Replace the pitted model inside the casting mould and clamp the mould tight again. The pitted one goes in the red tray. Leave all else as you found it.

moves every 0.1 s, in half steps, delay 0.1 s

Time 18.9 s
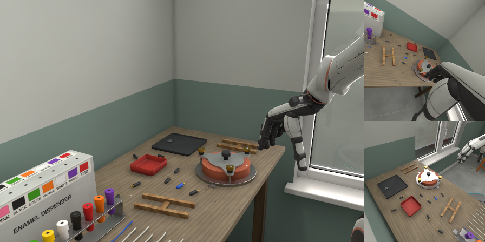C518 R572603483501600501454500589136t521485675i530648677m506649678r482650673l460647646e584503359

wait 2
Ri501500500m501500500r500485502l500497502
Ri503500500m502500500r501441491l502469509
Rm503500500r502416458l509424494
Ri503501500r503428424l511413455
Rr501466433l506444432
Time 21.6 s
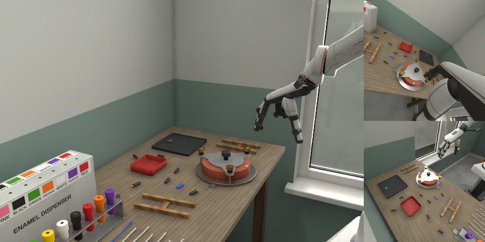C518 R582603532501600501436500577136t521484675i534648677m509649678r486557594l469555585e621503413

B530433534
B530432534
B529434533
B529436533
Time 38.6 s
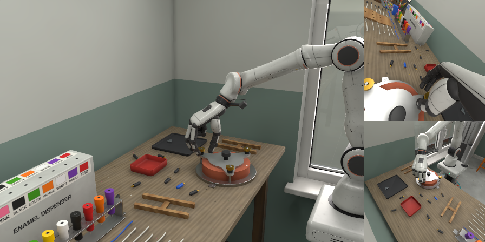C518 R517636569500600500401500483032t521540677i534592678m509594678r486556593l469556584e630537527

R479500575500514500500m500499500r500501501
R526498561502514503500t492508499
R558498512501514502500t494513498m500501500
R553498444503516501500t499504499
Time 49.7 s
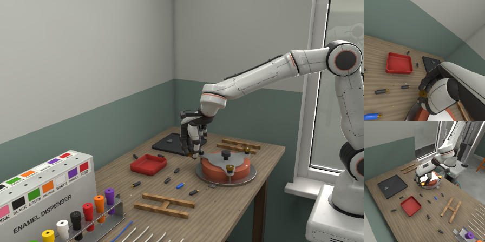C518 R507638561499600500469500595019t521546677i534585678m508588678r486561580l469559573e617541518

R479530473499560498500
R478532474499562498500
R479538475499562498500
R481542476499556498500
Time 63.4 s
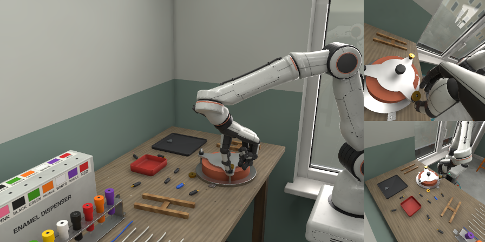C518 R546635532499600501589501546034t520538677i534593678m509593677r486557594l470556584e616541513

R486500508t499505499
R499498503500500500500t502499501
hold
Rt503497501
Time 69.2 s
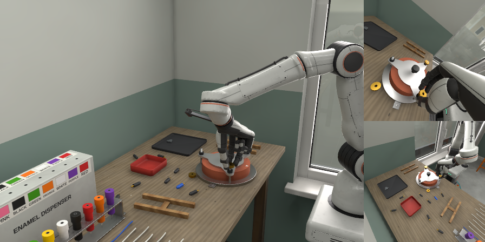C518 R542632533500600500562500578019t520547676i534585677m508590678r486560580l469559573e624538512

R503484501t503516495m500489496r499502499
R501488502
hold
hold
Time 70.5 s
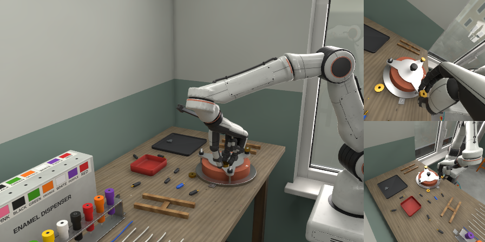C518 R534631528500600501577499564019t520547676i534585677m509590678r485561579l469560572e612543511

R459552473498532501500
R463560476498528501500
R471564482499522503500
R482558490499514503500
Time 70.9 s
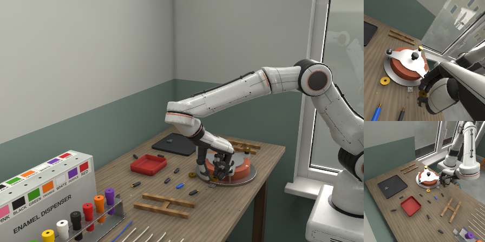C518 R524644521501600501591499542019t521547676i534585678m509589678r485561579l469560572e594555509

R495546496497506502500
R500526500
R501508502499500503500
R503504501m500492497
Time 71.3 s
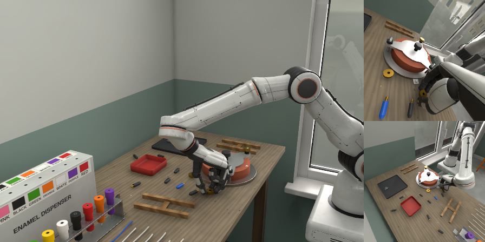C518 R522652520500600500592500538019t521547676i534585678m509589678r485561579l469560572e591557510

hold
hold
Rt501509498i499496499m500495499
Rt500499500i500499500m500499500
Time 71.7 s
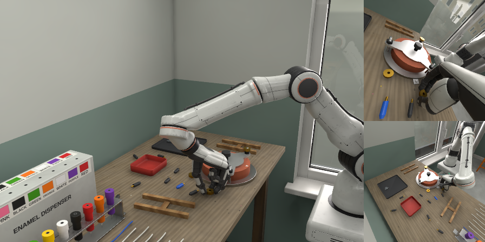C518 R522652520500600500593500538019t521547676i534585678m509590677r485561579l469560572e591557510

Ri500501500m500501500
Rt500498500i500502500m500501500
Rt500498500i500502500m500502500
Rt500496500i500503500m500502500
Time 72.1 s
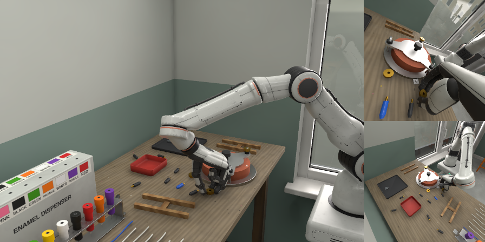C518 R522652520500600500593500538022t521546676i535587678m509592678r485561579l469560572e591557509

Rt500491501i499509500m500506500r500498505l501498504
Rt501490501i499510500m500507500l500498504
Rt501489501i499510500m500507500r500497510l501497508
Rt501490501i499506500m500505500r500499506l500499505
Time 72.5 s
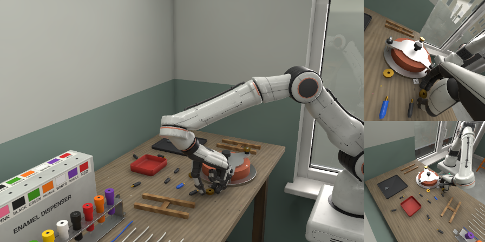C518 R522652520500600500593500538036t521541676i534597678m509598678r485559585l469557577e591557510

Rt500491501i500500501r500500505l500500504
Rt500497500i500501500m500501500r500499505l501499505
Rt501512498i500496499m500494499r500499503l502499503
Rt502529493i499489497m500487496r500500498l502500499
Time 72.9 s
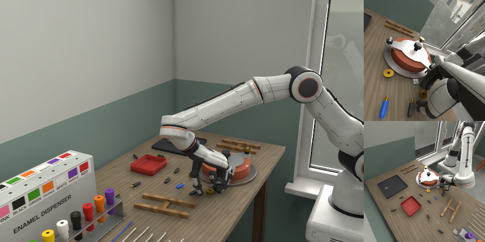C518 R522652520500600500593500538043t522535676i533598678m509601678r486558592l469556583e591557509

Rt504544485i498481495m499480493r500500496l501501496
Rt503535486i498483495m499484494r500500496
Rt501523491i499487497m500486495r500501496l501501497
R503484501t500510497i499495499m501492498r500501499l501500499
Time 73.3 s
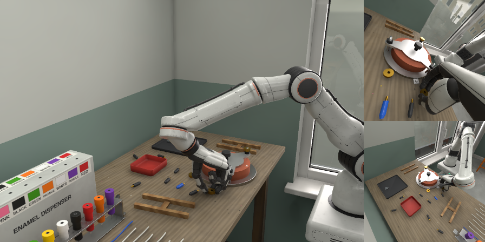C518 R522653520500600500592500538016t524555673i533589676m508594676r486558588l470557579e591557509

R504458502t500498500i500502500m501500500r500500502l500500501
R509430511498504501500t500498500i499503500m500501500
R520414526500512500500t500498500i500504500m500501499
R532416544500522500500t500499500m500501499
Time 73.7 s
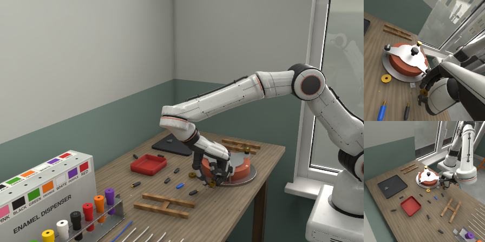C518 R524640523500600500594500534022t523551673i533592676m508596677r486558589l469557580e595553511

R545430562500530500500t500499500i500502500
R553446575500536500500i499500500
R558462579501538497500t499492502i500501501m500501501r500500502l500499502
R561476580501540497500t499488502i501502501r500500503l500500502
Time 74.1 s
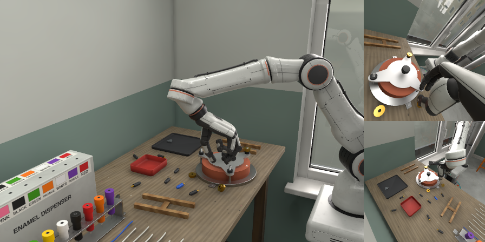C518 R534628537499600500599501510025t523549674i533594676m508597676r486558590l469557581e604548519

R561484580501540497500t499488503i501503502m500501502l500500502
R562490582501540497500t499492502r500499502l501500502
R559496581501538497500t499495501i500502501r500499502
R559502581499538498500i500501500
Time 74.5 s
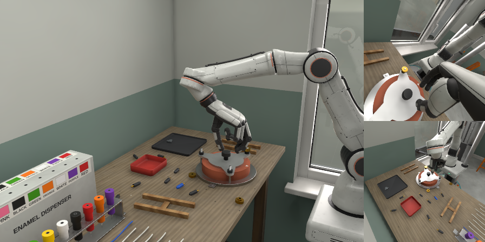C518 R546626555499600500598501481040t522537677i534597678m508598678r486557593l470556584e611545526

R561504580500538500500l500499501
R557506573502536499500t500499500
R549510564501530497500
R536510549501522497500
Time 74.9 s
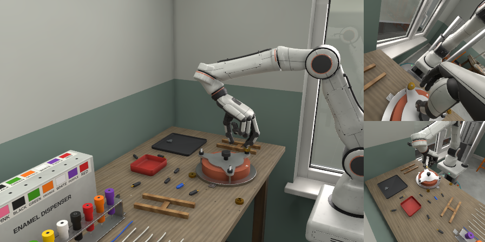C518 R558627571499600499590500456041t521535676i534598678m508598678r486557594l469555584e615544533

R525510531502516499500l501500500
R515506517502510499500
R506502506
hold
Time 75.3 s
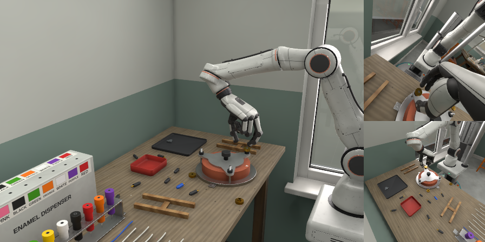C518 R562629575500600499585500448042t521535676i534598678m508598678r486557594l470555584e616544535

hold
hold
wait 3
R517512497
R527524495
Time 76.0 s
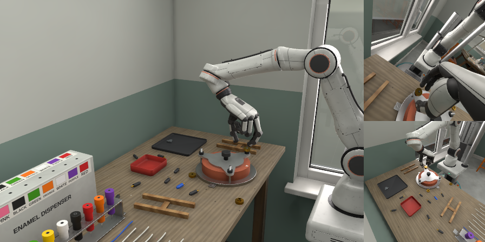C518 R562629575500600500586500448042t521535676i534598678m508598678r486557594l470555584e617543535

R521532497
R508530498
R503520498
hold
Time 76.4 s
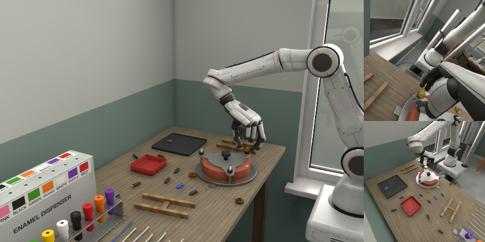C518 R565635575500600500586500448042t521535676i534598678m508598678r486557594l470555584e618543535

hold
hold
Rt500502500i500497500m501497500
Rt500504500i500494500m501495500
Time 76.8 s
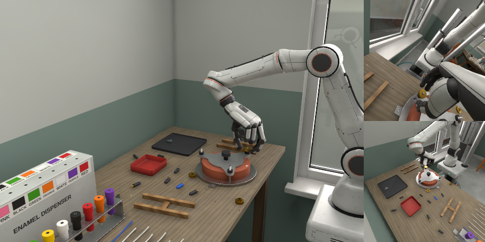C518 R565636574500600500586500448042t521535676i534598678m508598678r486557594l470555584e618543535

Rt500504500m500495500
Rt500504500i500494500m500495500
Rt500504500i500494500m500495500
Ri500494500m500495500
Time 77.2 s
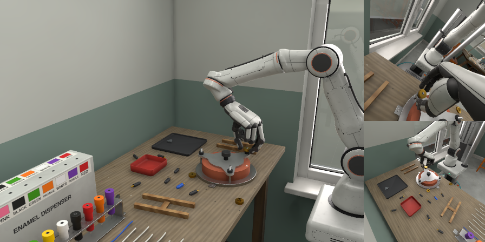C518 R565636575500600500586500448029t522540676i534590678m509591678r486557594l470555584e618543535

Rt500504500i500494500m500495500
Rt500504500i500499500m500499500
Rt500504500
Rt500505499i499494499m500496499
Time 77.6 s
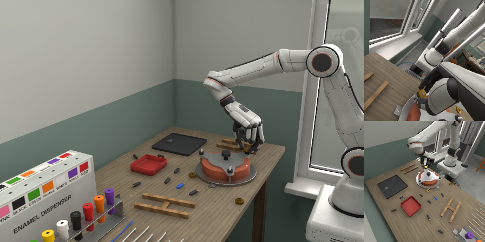C518 R565636574500600500586500448023t522544677i534587679m509589678r486557594l470555584e618543535

Rt501517495i498487496m499489496r500501497l500501497
Rt502528490i497481494m499483493r500500496l501500496
Rt503532488i497481493m499483492r500500496l501501496
R500500500t503533488i497480493m499482492r500500496l501501496
Rr500500496
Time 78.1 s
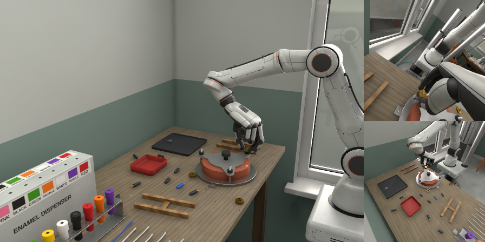C518 R565636575500600500586500448018t522546676i535585678m509587678r486557589l470556580e618543535

Ri496481493r500500496l500501497
Rr500501496l500501497
hold
R500500500501492502500r500501496l500501497
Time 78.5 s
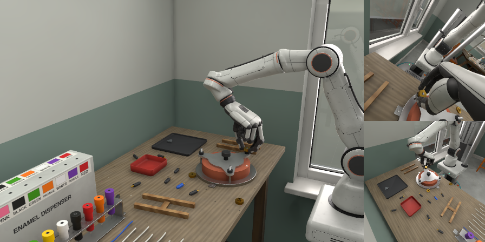C518 R565636575500600500586500448018t522546676i534584678m509587678r486557585l470558576e618543535

R500500500501452502500
R499500498501410502500r499501497l500501497
R499500498500392500500
R501500497500388500500r499502498
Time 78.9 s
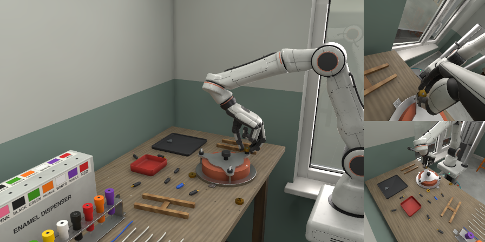C518 R565636575499600499600501500018t522546676i534584678m509586678r486558581l469559573e621540528

R501500497502388499500
R502500496503390501500
R502500496501388502500i496483494r500502499
R503500498500396500500
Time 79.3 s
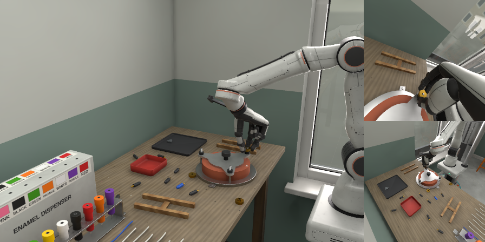C518 R565636574500600499567501574018t522545676i534584678m509586678r486560580l469559572e639535518

R505500497502434499500
R505500497503474501500
hold
hold
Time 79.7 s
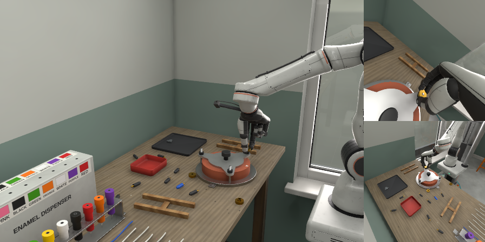C518 R565636574500600500542500591018t523545676i533584678m509586678r486561580l469559572e648534515

R501500522500508500500t501525491i498486495m500488495
R504500539498514501500t500509498i499495499m500496499
R533498520500516500500t500502500i501504501m500502501
R560498483502516499500t501505499i501510502m500506501
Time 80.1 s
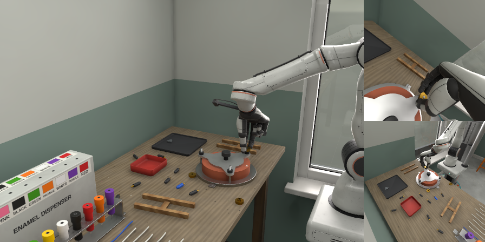C518 R565636577499600499547501588021t524537678i532577676m509581676r486561580l469559572e646534515

R535500454502514499500t496508498i501508501m500507501
R481500451502514499500t497509497i500505500m500505500
R428500496499516498500t499497499i500508500m500506500r500499502l500499502
R412502544499516498500t499497500i500504499r500496505l500499504
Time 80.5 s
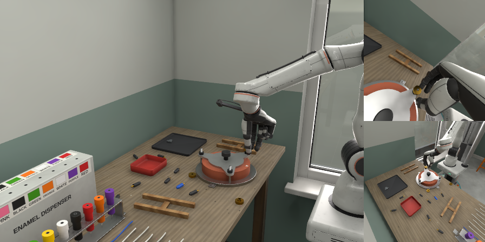C518 R565636571499600501559500581031t523541676i534598680m509590678r486561580l469559573e643534516

R469502558497514499500t499498501r500497509l500498504
R541502538498514501500i500499500r500499506l501498508
R580498495499514503500t499501500r500500504
R570498457501514502500r500500503l501500504
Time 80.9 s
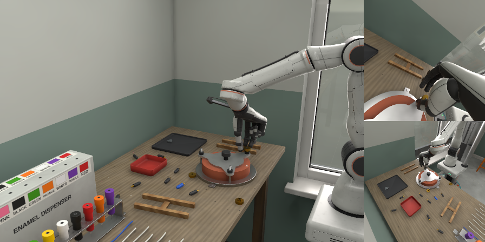C518 R566636579500600500566500575036t526536678i534594678m509593678r486558588l469556579e637535519

R523500440502516499500t490508498r500500503l501500503
R466500455501516497500t492512498r500500503
R429500509498514497500t498503500r500500503
R430502562497514499500t501500500r500500503l500499501
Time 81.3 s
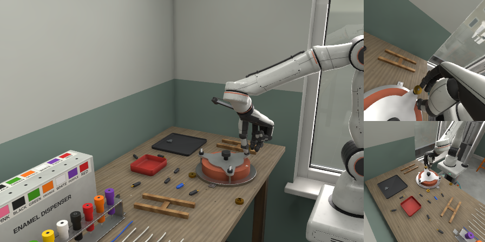C518 R566636569500600501575500566033t519541676i534598679m509593677r486558591l470556583e640535517

R486502564498514501500i500492498
R549502529498514501500i500498499r500500501
R576498479501516502500
R557496443501516502500i500501500
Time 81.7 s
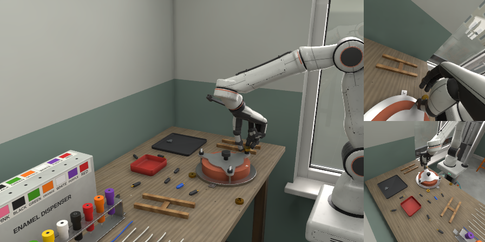C518 R568636578499600500582501557039t528532678i534592678m509593677r486558594l470555584e635536520

R508500435500516500500
R457500463501514497500t493513498
R432500526498514497500t499504499
R443502577499516498500t500501500
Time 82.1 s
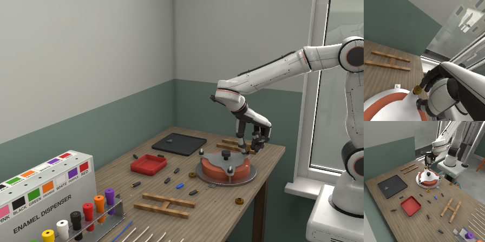C518 R565636569500600501588500548033t520541676i534598679m509593677r486557594l470555584e633536519

R501502564498514501500t501498500i500493499
R556502516499512503500i500498500
R570496461501514502500
R543496431501516502500
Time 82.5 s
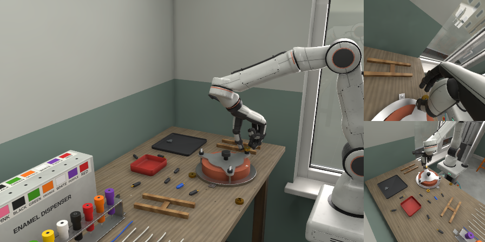C518 R569635577499600500593501537040t528531678i534593678m509593677r486557594l470555584e631537522

R491502438499516498500t492510499
R448500475501514497500t495513498
R438500541499514498500t499504500
R464502588497516499500t501500500
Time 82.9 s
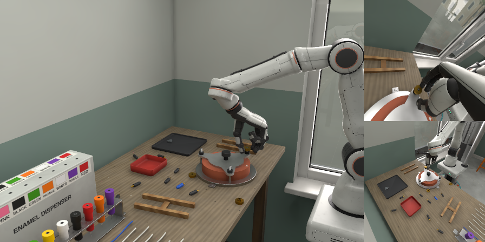C518 R563635572500600501597500526034t520542676i534599679m509593678r486557594l470555584e623539524

R516502563498514501500
R557502506499514503500
R559496447501514502500t500499500
R524496426503514501500
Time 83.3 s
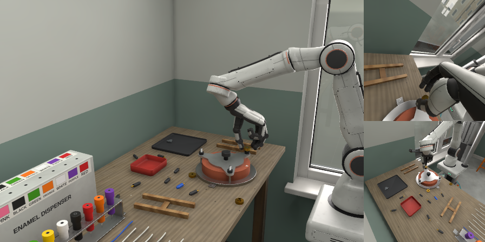C518 R569636578499600500599501516036t525535678i534593678m509593678r486557594l470555584e624539526

R476500440499516498500t491509498
R444500484499516498500t492514498
R451500554499514498500t499504499
R484502595497514499500t501500500
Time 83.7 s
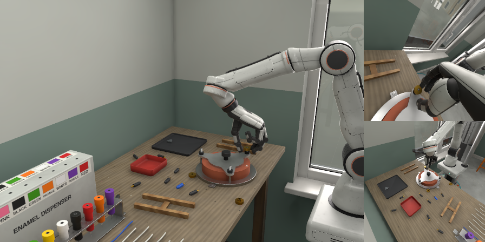C518 R562635573500600501600500503033t519542676i534599679m509593678r486557594l470555584e620541527

R528502560498514501500
R556502493501514502500
R545498434501514502500
R510496422501514502500
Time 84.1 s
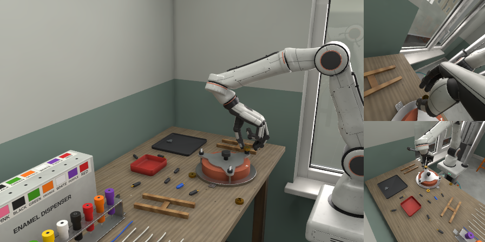C518 R570635575499600501600501492039t530532678i534593678m509593677r486557594l470555584e624539527

R481498464t490508499
R474498522498502497500t491514498
R479498535t497509498
R493500516t499506499
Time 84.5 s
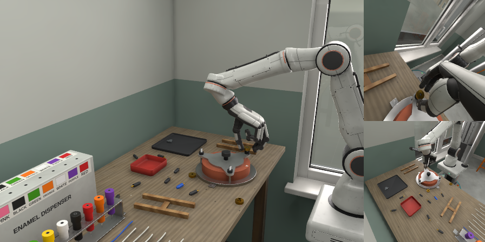C518 R566635574500600500599500488030t519541676i534593678m509593677r486557594l470555584e620541529

hold
Rt501502500
Rt502501500
Rt503500500
R504500502
R522500510t503500500
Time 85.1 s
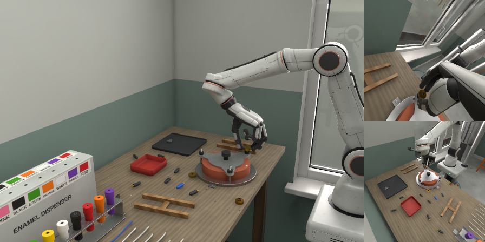C518 R565635574500600500599500488029t520542676i534593678m509593677r486557594l470555584e620541529

R538500513t502500500
R528498477t502502499
R503500438t502508498
R467500452t497513498
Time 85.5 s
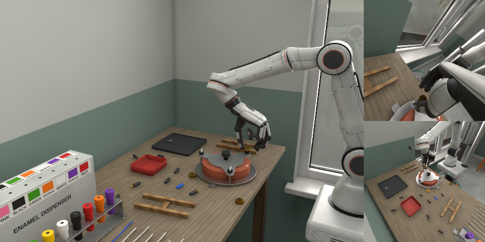C518 R569635572499600500599501488042t526529678i534593678m509593677r486557594l470555584e624539527

R444500500t497514498
R460500563t498503500
R500502595t499498501i500499500
R538500557i499491498
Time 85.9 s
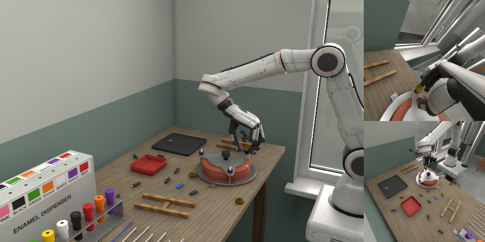C518 R562635575501600499599499487034t522543676i534598679m508599679r486557594l470555584e616543532

R556500488t500497500
R539498433i500499500
R506496420i500501501
R466500446t492507499
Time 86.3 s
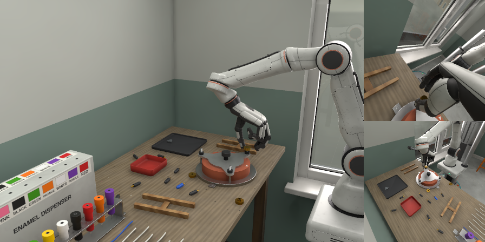C518 R569635573499600500599501488042t530530678i534592678m509593677r486557594l470555584e624539527

R445500497t493512498
R462500562t498504499
R500500595t500501500i500499499
R537500555t501499500i500491497
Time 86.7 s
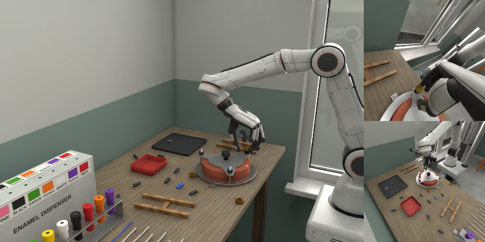C518 R562635575501600499599499487036t520541676i534598679m508599679r486557594l470555584e616543532

R557502490i500497499
R541498432
R505496421i500501500
R466500446t493508499i500501500
